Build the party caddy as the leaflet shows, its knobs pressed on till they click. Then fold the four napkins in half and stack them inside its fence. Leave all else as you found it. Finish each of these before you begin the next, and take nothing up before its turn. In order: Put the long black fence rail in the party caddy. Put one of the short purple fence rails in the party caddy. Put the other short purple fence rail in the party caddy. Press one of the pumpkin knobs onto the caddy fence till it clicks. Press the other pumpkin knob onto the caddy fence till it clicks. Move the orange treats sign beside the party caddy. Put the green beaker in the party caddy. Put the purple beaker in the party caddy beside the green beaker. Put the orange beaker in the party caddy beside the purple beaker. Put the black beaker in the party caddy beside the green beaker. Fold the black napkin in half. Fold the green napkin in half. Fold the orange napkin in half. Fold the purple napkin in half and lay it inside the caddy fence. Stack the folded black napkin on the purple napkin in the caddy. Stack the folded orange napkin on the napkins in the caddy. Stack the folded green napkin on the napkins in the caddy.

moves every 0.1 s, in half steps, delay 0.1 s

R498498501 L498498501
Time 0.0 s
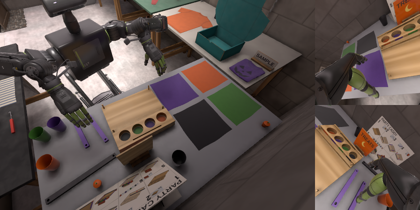C556 R418634335500600500572500431096t515488623i521606624m504606625r487607622l472604602e324576353 L494639410500600500428500569096t515512623i521394624m504394625r487393622l472396602e506617494

hold
R495496496499502498500
R492492488499504498500
R485488481498506496500
R479484473497508495500e477506508
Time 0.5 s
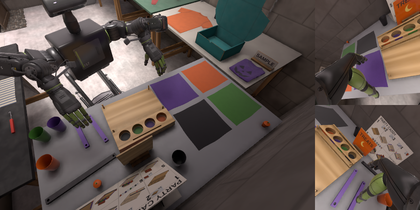C556 R417633334501600500571499430096t515488623i521606624m504606625r487607622l472604602e323577353 L494639410500600500428500569096t515512623i521394624m504394625r487393622l472396602e506617494

R471482466499510494500e472508510
R465478459499512494500e467514510
R460478453498514492500e462520509
R453478448497516490500e458524510 L501498502
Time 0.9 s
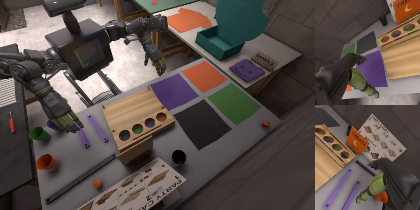C556 R412630326505600499566496425096t515488623i521606624m504606625r487607622l472604602e317579355 L494639410500600500428500569096t515512623i521394624m504394625r487393622l472396602e506617494

R447480446499518489500e455528510
R443484446502518490500e455534510
R440490445502516490500e456540507
R438496446502516487500e456546507
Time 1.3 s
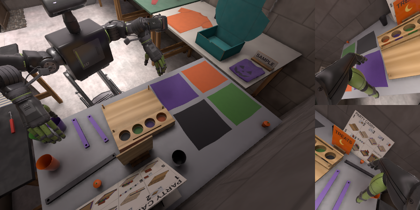C556 R401626315513599498556491417096t515488623i521606624m504606625r487607622l472604602e307586356 L494639410500600500428500569096t515512623i521394624m504394625r487393622l472396602e506617494

R439502448504516487500e459552503
R444510453507514487500e466558500
R450518456508512489500e473560496
R458526459508510489500e478562493
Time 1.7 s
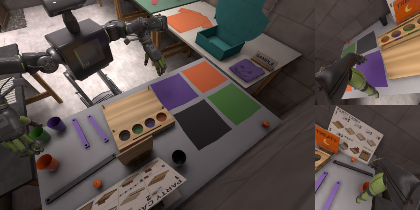C556 R388627303523597500545489411096t515488623i521606624m504606625r487607622l472604602e298597357 L494639410500600500428500569096t515512623i521394624m504394625r487393622l472396602e506617494

R471532461508506489500e486566487
R482538466511504490500e495564482
R496542471510500493500e504564478
R512542476508496494500e513562473
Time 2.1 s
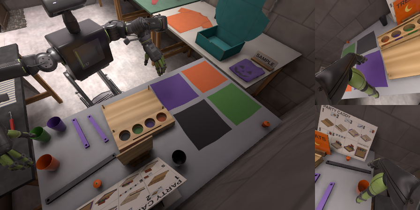C556 R382632295531595504540491409096t515488623i521606624m504606625r487607622l472604602e295611354 L494639410500600500428500569096t515512623i521394624m504394625r487393622l472396602e506617494

R527540482508494494500e523556466
R537536485507490496500
R548530489504486500500
R555526494504486503500e546534463 Le498500501
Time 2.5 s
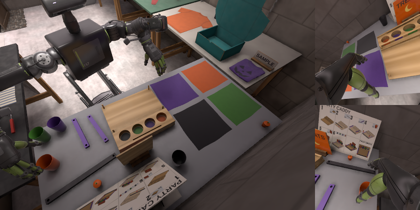C556 R387642290536593513544496410096t515488623i521606624m504606625r487607622l472604602e300623348 L494639410500600500428500569096t515512623i521394624m504394625r487393622l472396602e506617494

R562518497499484503500e548516466 Le498500501
R563508496496484505500e550506465
R561504495496486509500e552502466
R554500495497490511500e551492469
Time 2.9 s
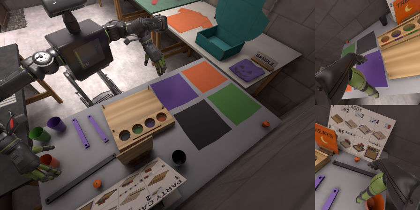C556 R399647289531593518554497416096t515488623i521606624m504606625r487607622l472604602e311629340 L494639410500600500428500569096t515512623i521394624m504394625r487393622l472396602e506617494

R548494493495492512500e550484474 Le500502500
R543488491491492514500e549478477 Le500502500
R538480491489494514500e545472483
R532478492489496514500e542472485
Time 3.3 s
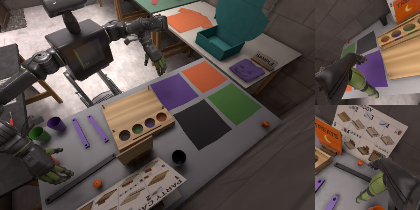C556 R410647286522596516560500420096t515488623i521606624m504606625r487607622l472604602e322626334 L494639410500600500428500569096t515512623i521394624m504394625r487393622l472396602e506617494

R525474492489498514500e537466490 L499498503
R520474490491498514500e534468491
R511472487490500512500e527472495
R507472487490502512500e524466499
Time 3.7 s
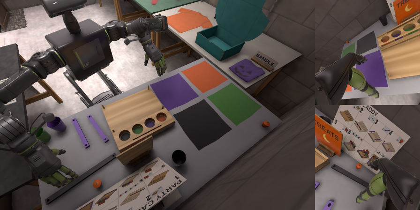C556 R415642284511599510562501422096t515488623i521606624m504606625r487607622l472604602e331619331 L494639410500600500428500569096t515512623i521394624m504394625r487393622l472396602e506617494

R503476489490504512500e521474498
R502474490491504509500e518476500
R501478493494502505500e512480501
R499484494496502505500e510484502
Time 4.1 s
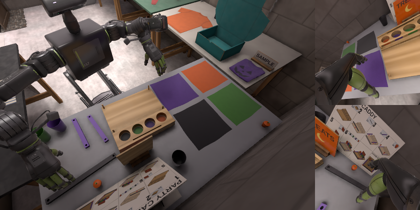C556 R416637281503600503561500420096t515488623i521606624m504606625r487607622l472604602e335613331 L494639410500600500428500569096t515512623i521394624m504394625r487393622l472396602e506617494

R499486498496502505500
hold
hold
hold
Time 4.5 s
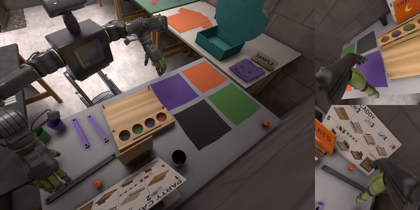C556 R416635279500600500560500420096t515488623i521606624m504606625r487607622l472604602e336610331 L494639410500600500428500569096t515512623i521394624m504394625r487393622l472396602e506617494

R500498500
Rt500503501i500497501m500496500r500497500l500498501
R501500502t500512501i500488501m500488500r500488500l500491505 L501498506
R499504503m500488500r500488500l500492504 L505498513
R501512502t500512500i500489500m500488500r500489500l501493503 L512498523
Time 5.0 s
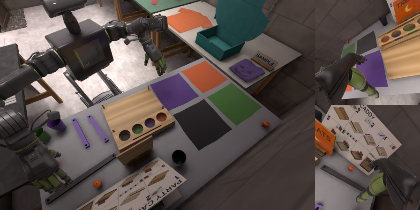C556 R416635279500600500560500420094t515492624i521601626m504602625r488602622l472601604e337610331 L494639410500600500428500569096t515512623i521394624m504394625r487393622l472396602e506617494

R501522502t500511500i500489500m500488500r500488500l501489503 L517500532500498500500
R502530499t500512500i500488500m500488500r500488500l500487502 L522500543
R502534499t500513500i500489500m500488500r500488500l499490500 L527498551500498500500
R502538499t500504500i500500499m500499500r500495500l499498499 L531498560500498500500
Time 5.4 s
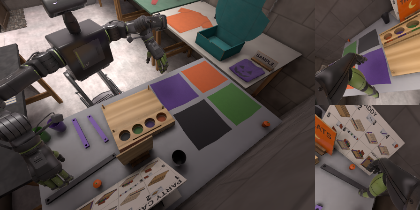C556 R416640279500600500560500420062t515508624i521585626m504585625r488586622l473585610e336612331 L498639417500600500427500569096t515512623i521394624m504394625r487393622l472396602e505618501

R502540499499498498500t501519497i500492499m500496499r500495500l500499499 L534500566500498500500
R502544499t500499500i500499500m500499500l500499500 L535500567500498500500
R504542498t501517497i500488499m500492499r500498500 L535500567500496500500
R504540498t499494501i500500501m500498500 L537500567
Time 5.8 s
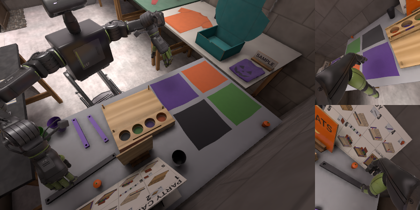C556 R417649278500600500560500420041t516522623i521577625m504580625r488578622l473580609e335616331 L505639430500600500426500568096t515512623i521394624m504394625r487393622l472396602e501621516

R502538499i500501500 L538498568500498500500
R500534500 L537498571500498500500
R498530501 L536498569500496500500
R498526501e496504500 L535500567
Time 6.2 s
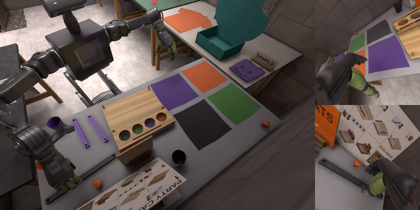C556 R418657278500600500560500420043t515518624i521577625m504577625r488578622l472580609e335619330 L513639443500600500425500566096t515512623i521394624m504394625r487393622l472396602e494623531

R498526501e500498500 L535500567500498500500
R500524500e500502500 L535500567500498500500
R498526501 L537500567500496500500
R498522501 L534496561
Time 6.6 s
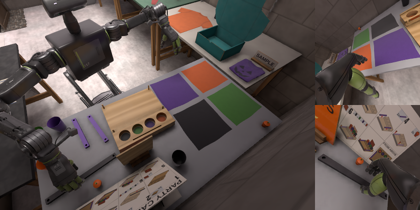C556 R418665277500600500560500420046t514516624i521577625m504577625r488578622l472580609e334620331 L521640459500600500424500565096t515512623i521394624m504394625r487393622l472396602e485625542

R498526501 L529500557500498500500
R500522500 L525500548500498500500
R500516500 L523500540
R500510500 L517498527500498500500
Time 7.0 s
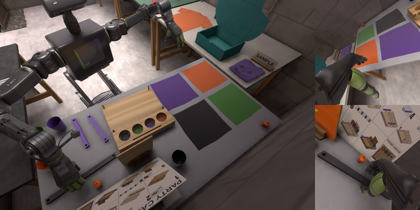C556 R418670277500600500560500420046t514516624i521577625m504577625r488578622l472580609e334622330 L528640472500600500422500563096t515512623i521394624m504394625r487393622l472396602e478624548

R500506500 L509498518
R498504501
L499500503
hold
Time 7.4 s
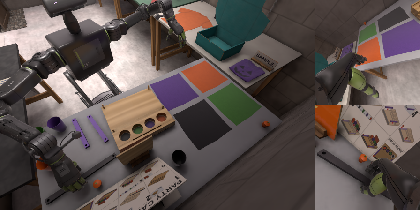C556 R418671277500600500560500420046t514516624i521577625m504577625r488578622l472580609e334622330 L531640476500600499422500562096t515512623i521394624m504394625r487393622l472396602e476624550

R500498500 L500498500
hold
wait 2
R498496501 L498496501
hold
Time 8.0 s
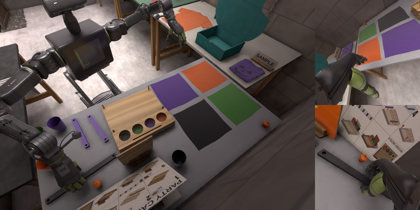C556 R418672278500600500560500420046t514516624i521577625m504577625r488578622l472580609e334623330 L531640476500600500422500562096t515512623i521394624m504394625r487393622l472396602e476624550

hold
hold
R499500498
R499504498
R500508500
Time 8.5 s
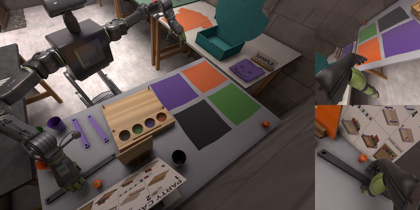C556 R418671277500600500560500420046t514516624i521577625m504577625r488578622l472580609e334622330 L531639476500600500422500562096t515512623i521394624m504394625r487393622l472396602e476624550

R500508500
R501508502
R498508501
R498508501
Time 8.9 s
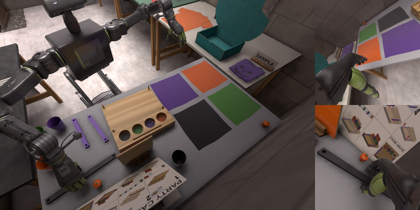C556 R418674278500600500560500420046t514516624i521577625m504577625r488578622l472580609e334623330 L531639476500600500422500562096t515512623i521394624m504394625r487393622l472396602e476624550

R500506500
R500506500
hold
R497504499
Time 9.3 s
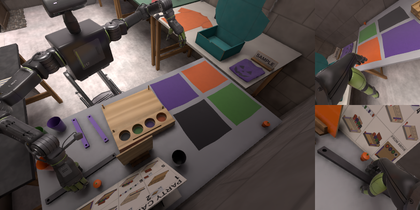C556 R418675278500600500560500420046t514516624i521577625m504577625r488578622l472580609e334624330 L531639476500600500422500562096t515512623i521394624m504394625r487393622l472396602e476624550

hold
R498504501t501500500
R500498500
hold
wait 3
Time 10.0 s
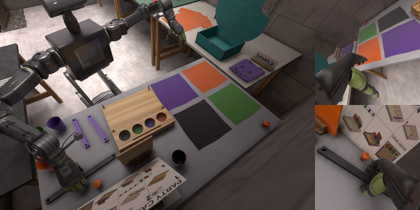C556 R418675278500600500560500420046t515517624i521577625m504577625r488578622l472580609e334624330 L531639476500600500422500562096t515512623i521394624m504394625r487393622l472396602e476624550

hold
Rt500505500i500496500m500496500r500495500l500495500
hold
Ri500496500m500496500r500495500l500495500
Rt500504500i500496500m500496500r500495500l500495500
Rt500504500i500496500m500496500r500495500l500495500
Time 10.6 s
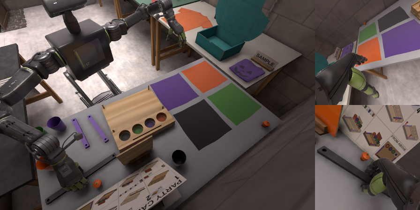C556 R418675278500600500560500420038t515521624i521574625m504574625r488573622l472575609e334624330 L531639476500600500422500562096t515512623i521394624m504394625r487393622l472396602e476624550

Rt500504500i500496500m500496500r500495500l500495500
Rt500504500i500496500m500496500r500495500l500495500
Rt500504500i500496500m500496500r500495500l500495500
Rt500504500i500496500m500496500r500495500l500495500
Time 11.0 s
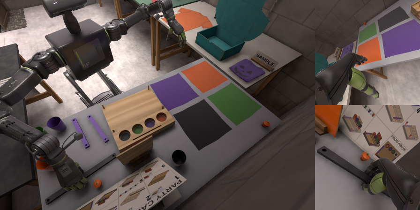C556 R418675278500600500560500420029t515525624i521569625m504569625r488567622l472569609e334624330 L531639476500600500422500562096t515512623i521394624m504394625r487393622l472396602e476624550

Rt499505500i500496500m500496500r500494500l500494500
Rt499505500i500496500m500496500r500494500l500494500
Rt500500499i500496500m500496500r500499500l500494500
Rt500500499i500496500m500496500r500500499l501494500
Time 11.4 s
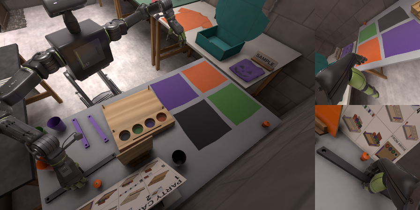C556 R418675278500600500560500420020t515528625i521564625m504564625r487562622l472562609e334624330 L531639476500600500422500562096t515512623i521394624m504394625r487393622l472396602e476624550

Ri500501500m500498500l501494500
R498500501t501516496i500495498m500499499r500497499l500502500
Rt503529491i499489496m500496498
Rt504537485i499483493m500492496r501496499l500504500
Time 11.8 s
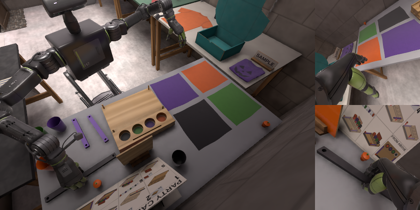C556 R418675278500600500560500420019t515528624i521562625m504562625r487562621l473556609e334624330 L531639476500600500422500562096t515512623i521394624m504394625r487393622l472396602e476624550

Rt503534485r501494498
Ri500481493m501490496
hold
Rt503532486
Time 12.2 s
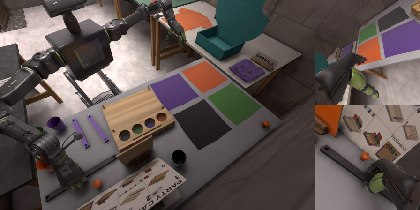C556 R418675278500600500560500420016t516532624i521563625m504562625r488561622l472560609e334624330 L531639476500600500422500562096t515512623i521394624m504394625r487393622l472396602e476624550

Rt502532486
hold
hold
R500496500
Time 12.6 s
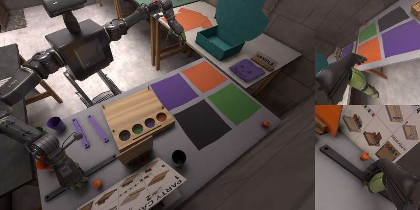C556 R418675278500600500560499420016t517531624i522563625m505562625r488561622l472560609e334624330 L531639476500600500422500562096t515512623i521394624m504394625r487393622l472396602e476624550

R500490500
R500480500
R500470500
R499462503
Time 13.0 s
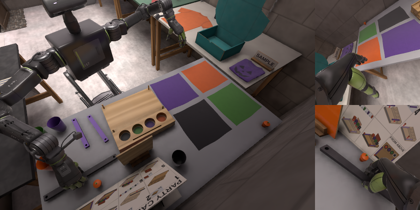C556 R418673278500600500560500420016t517531624i522563625m505562625r488561622l472560609e334623330 L531639476500600500422500562096t515512623i521394624m504394625r487393622l472396602e476624550

R500454509
R504444516
R507438526
R509438538
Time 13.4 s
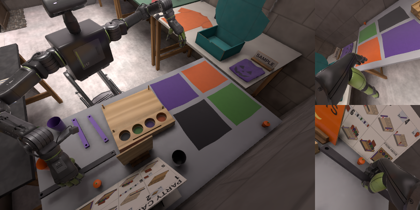C556 R418662280501600500560499420016t517531624i522563625m505562625r488561622l472560609e333621331 L531639476500600500422500562096t515512623i521394624m504394625r487393622l472396602e476624550

R512442550
R517456559
R523468567e507480501
R528482576502502499500e507480501
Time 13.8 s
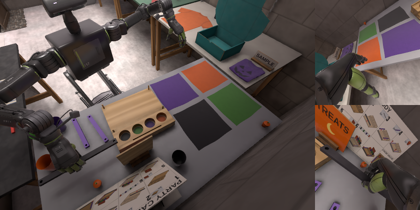C556 R421652292500600499560499420016t517531624i522563625m505562625r488561622l472560609e333617331 L531639476500600500422500562096t515512623i521394624m504394625r487393622l472396602e476624550

R530490584
R530496584t500532486
R531496581500502500500
R532498583
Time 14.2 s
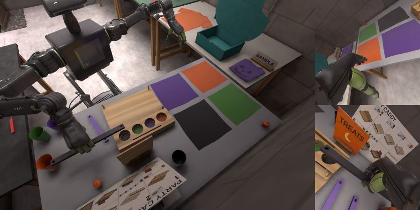C556 R428650309500600500559499419016t517531624i522563625m505562625r488561622l472560609e336614331 L531639476500600500422500562096t515512623i521394624m504394625r487393622l472396602e476624550

R531498585
R532498587502502499500e542478498
R534496586
R533496584
